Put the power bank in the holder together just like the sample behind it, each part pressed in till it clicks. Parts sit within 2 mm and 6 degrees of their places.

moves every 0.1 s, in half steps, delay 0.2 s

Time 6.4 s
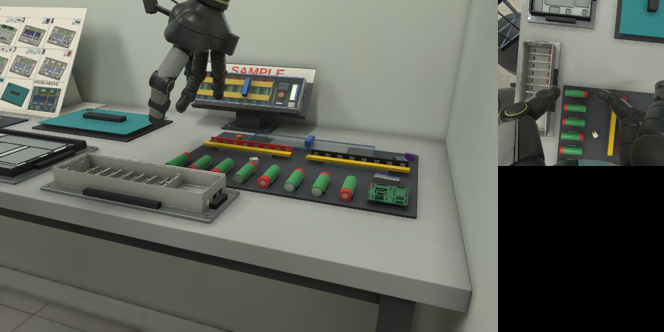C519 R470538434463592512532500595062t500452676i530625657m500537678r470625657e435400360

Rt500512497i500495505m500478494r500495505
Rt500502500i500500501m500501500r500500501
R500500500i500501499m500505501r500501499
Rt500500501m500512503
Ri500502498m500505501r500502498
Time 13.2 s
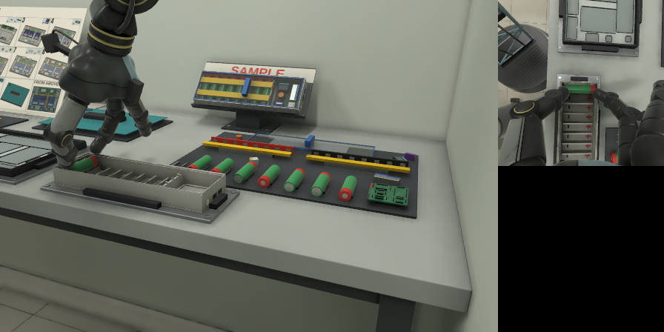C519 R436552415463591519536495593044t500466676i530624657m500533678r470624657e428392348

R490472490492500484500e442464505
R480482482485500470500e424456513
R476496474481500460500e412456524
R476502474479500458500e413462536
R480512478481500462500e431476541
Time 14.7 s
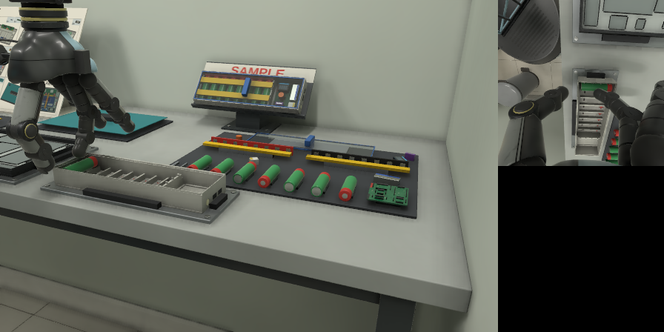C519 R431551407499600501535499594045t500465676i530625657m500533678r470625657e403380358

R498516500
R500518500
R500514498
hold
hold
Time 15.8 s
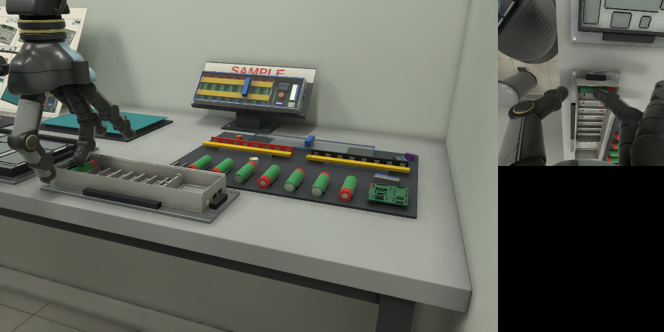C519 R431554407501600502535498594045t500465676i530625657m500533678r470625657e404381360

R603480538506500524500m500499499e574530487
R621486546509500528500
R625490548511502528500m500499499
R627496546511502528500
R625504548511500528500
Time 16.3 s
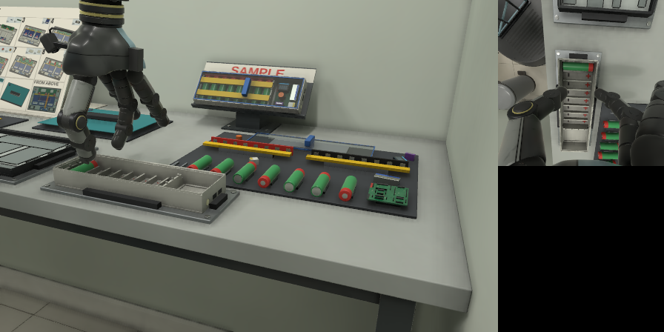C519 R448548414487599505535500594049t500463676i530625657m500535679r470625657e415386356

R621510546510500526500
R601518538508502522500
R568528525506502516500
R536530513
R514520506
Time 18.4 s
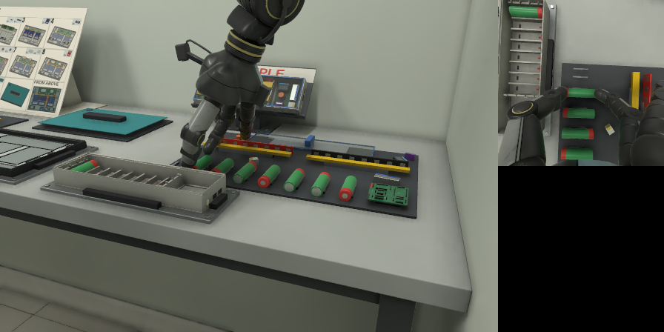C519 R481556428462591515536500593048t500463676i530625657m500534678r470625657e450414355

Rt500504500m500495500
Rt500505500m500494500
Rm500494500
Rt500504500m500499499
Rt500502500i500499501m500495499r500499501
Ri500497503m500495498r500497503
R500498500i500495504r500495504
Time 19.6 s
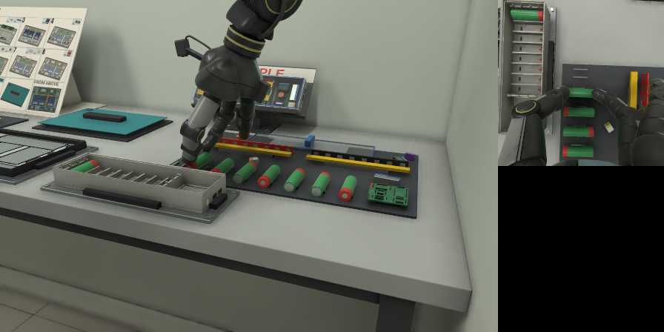C519 R481554428462591515537500593040t500467676i530619662m500530678r470619662e449412354

R452482485490592486500
R448484483486596488500
R452486485486590490500
R458490487488578494500
R464490487490570496500
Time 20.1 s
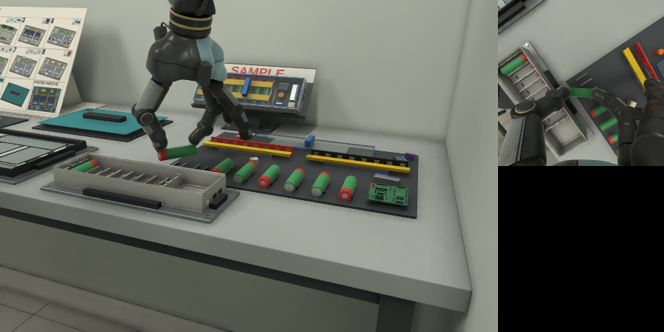C519 R471548424486596525588500548040t500467676i530613666m500530678r470613666e430395355

R468492489490564498500
R468492491492562498500
R468494493496560500500
R470494493496560500500
R472496491498556500500
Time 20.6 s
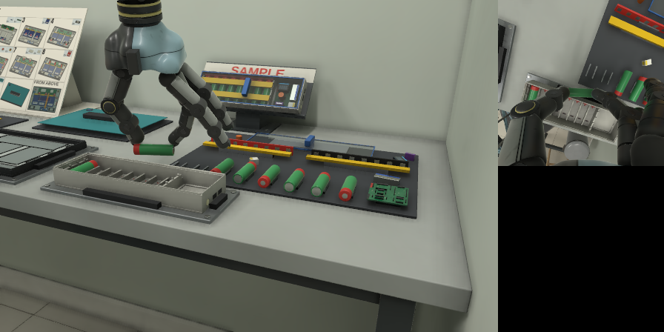C519 R463546421503598521599499489040t500467676i530613666m500530678r470613666e410385363

R472496493500554498500
R474496490500552498500
R474496492500550498500
R476498494500544498500
R480500494502540496500
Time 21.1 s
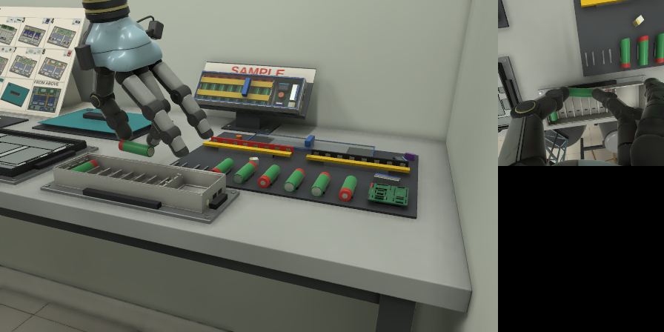C519 R456545419512598517583500444040t500467676i530613666m500530678r470613666e397381370

R482498494502536496500
R480498494502534496500
R482498494502534496500
R482500494502534496500
R484500496502534496500
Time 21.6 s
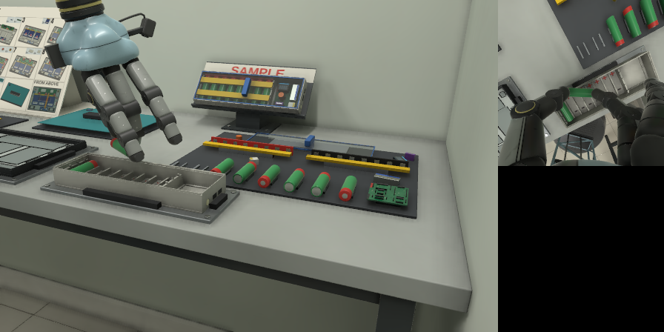C519 R451545417520597514559499420040t500467676i530613666m500530678r470613666e386380375

R484500496500532494500
R484502496500530494500
R484500496500530494500
R486500494500530494500
R486500496500528494500
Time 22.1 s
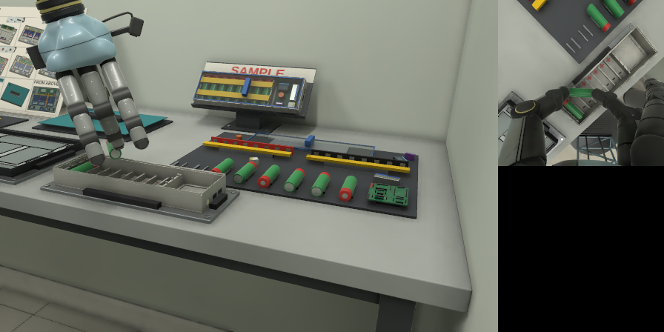C519 R447545416527596509534499406040t500467676i530613666m500530678r470613666e375380382

R484500496500528494500
R484500496500530494500
R484502496500532494500e435522545
R484500496498534494500e431528549
R484500496498534494500
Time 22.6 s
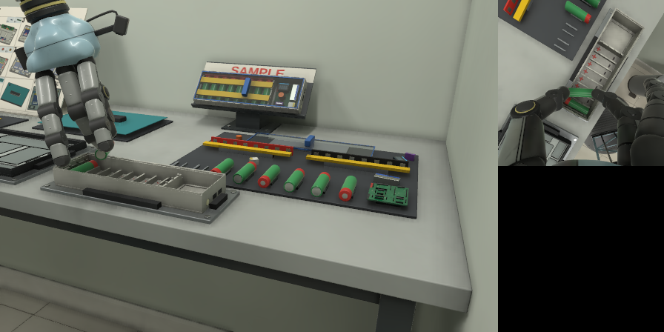C519 R444545415533595501509498400040t500467676i530613666m500530678r470613666e361383392

R484500496498532492500
R484502496498532492500
R482508494498536492500
R480514496498540492500
R486512496498528494500
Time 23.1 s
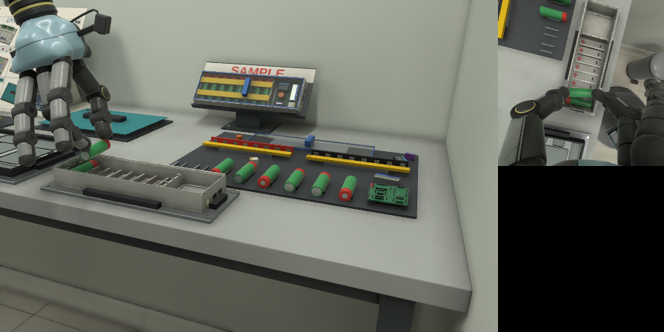C519 R440545413536593492483498402040t500467676i530613666m500530678r470613666e344391403

R496504498498512498500
R502500498
hold
hold
hold
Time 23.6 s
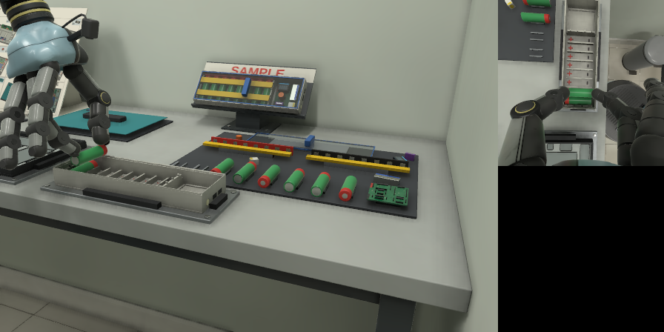C519 R438547413537591483464498407040t500467676i530613666m500530678r470613666e334399412

hold
R498510500
R498522498
R498528498
R500524500
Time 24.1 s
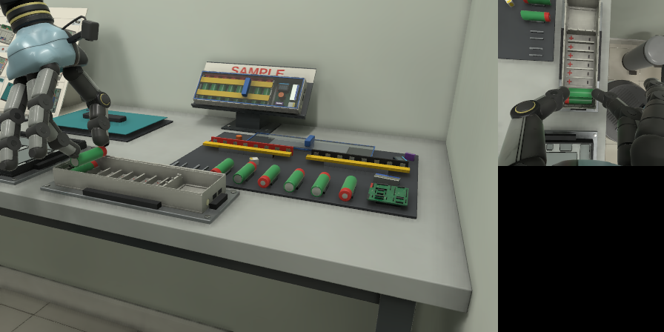C519 R437548413537591483464497407040t500467676i530613666m500530678r470613666e334399412

R500514498
hold
hold
hold
R500500500i500501500m500496499r500501500
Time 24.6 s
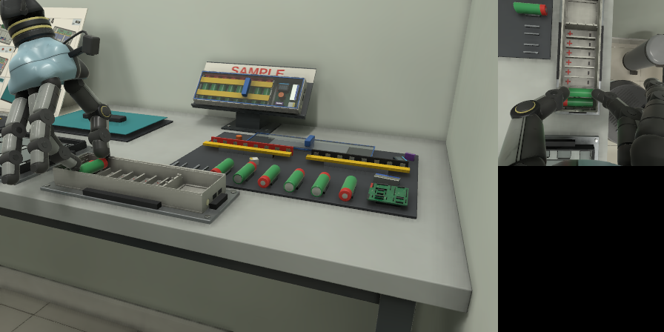C519 R437552412537591483464497407040t500467676i530613666m500530678r470613666e337401415

Rt500501500i500505496m500499500r500505496
Rt500498500i500509493m500502500r500509493
Ri500510492m500503500r500510492
Rm500503500
hold
R502494504502500506500t500499500m500502500
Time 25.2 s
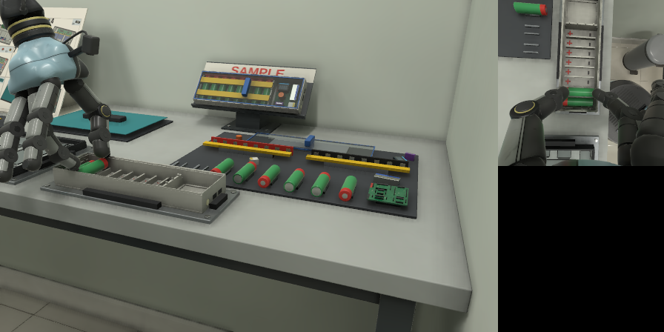C519 R437552412537591483464497407042t500466676i530623658m500531678r470623658e337401415

R506486508504500514500
R512482514508500522500
R514486520513500530500e593456456
R516488524517500536500e599466464
R518490524519500538500e592480476
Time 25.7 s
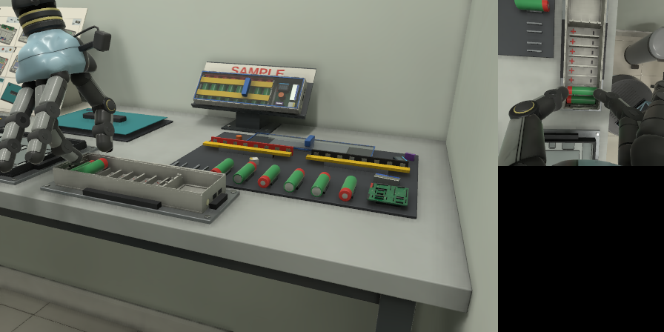C519 R438550415528595487464497407045t500465676i530625657m500533678r470625657e344397411

R514500522517500532500e584492488
R510514520514500526500e580502496
R506516512508500518500
R504510506
hold
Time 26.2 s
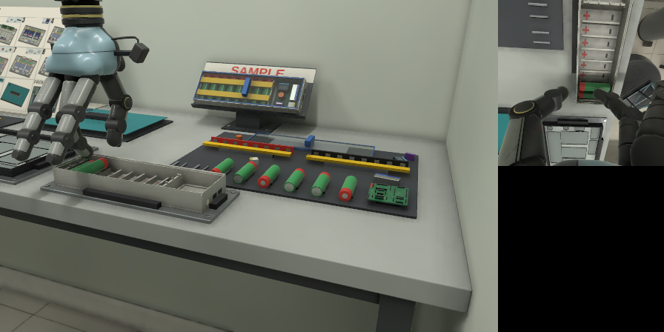C519 R441551420502600499465500406045t500465676i530625657m500533678r470624657e365393407

hold
R500500498
hold
hold
R500508498502500500500
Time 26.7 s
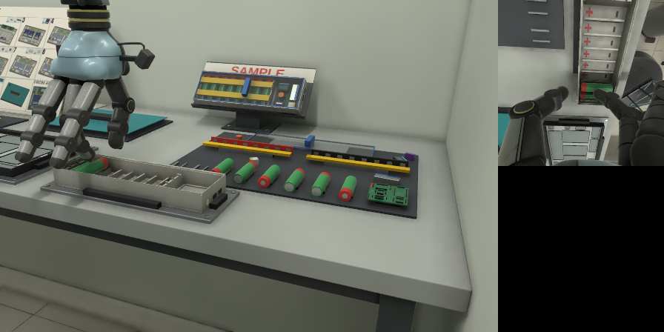C519 R441551421500600500465500406045t500465676i530625657m500533678r470625657e369393407

R500518498502500502500
R500522496
R498520498
R498516498m500501501
hold
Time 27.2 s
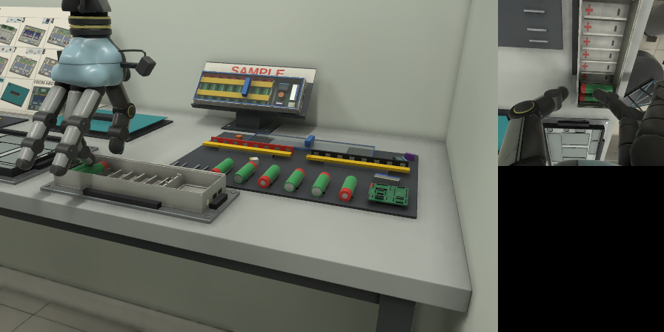C519 R441554420499600500464500407044t500465676i530625657m500532677r470625657e371394408

Rm500502502
hold
Rm500503503
R500498502502498498500t500498500m500506503
R504480504502494498500m500507503
R516472506502472498500m500507502
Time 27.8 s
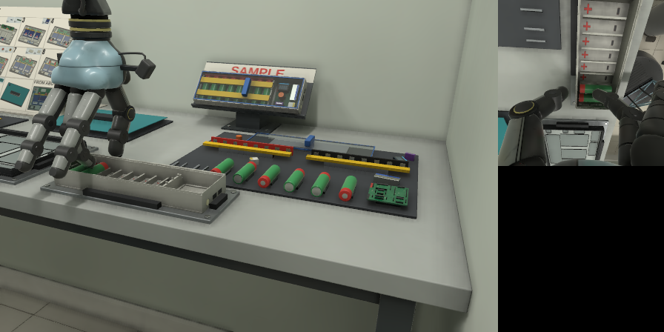C519 R441554420499600500465499407043t500465676i530625657m500531677r470625657e371395409

R536476503502438498500m500502500
R552488503500410498500m500498499
R558492503500400496500
R556492503502400496500
R552492503504402496500
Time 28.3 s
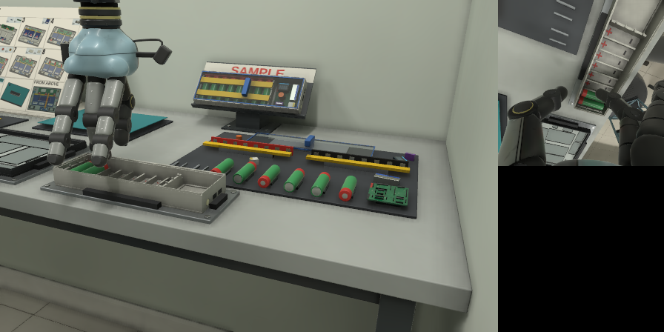C519 R446550421500600500493500400051t500463676i530625657m500537679r470625657e376392403

R552494503504406494500
R550496501506410494500
R548496501508414494500
R548498501510420496500e559496455
R542498499510426496500
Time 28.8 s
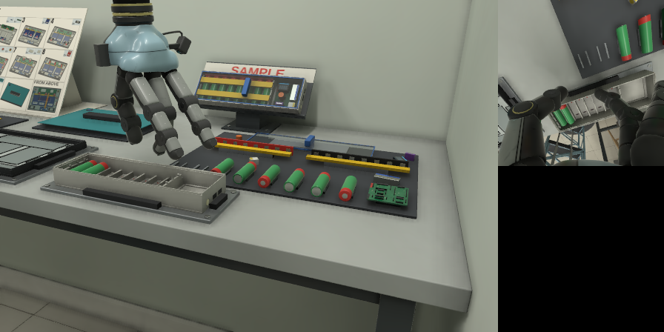C519 R460549422503600504576500435049t500463676i530625657m500535678r470625657e390389394

R540500501510432498500
R538500499512434500500
R538502499512436502500
R536502499514438502500
R536504501514438502500
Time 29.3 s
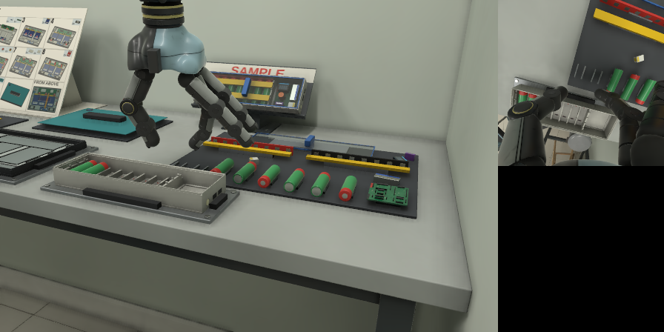C519 R471548423500599513600500494049t500463676i530625657m500535678r470625657e405390383

R540504499516434506500
R544506501516428508500
R550506501516420512500
R556508503516408516500e598568484
R556512505514410518500
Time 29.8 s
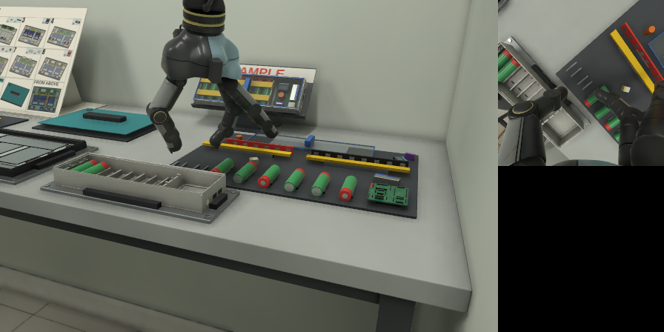C519 R481549423487597522586500550049t500463676i530625657m500535678r470625657e423395373

R546520503510428516500
R526518502506456510500
R512510502502480504500
hold
hold
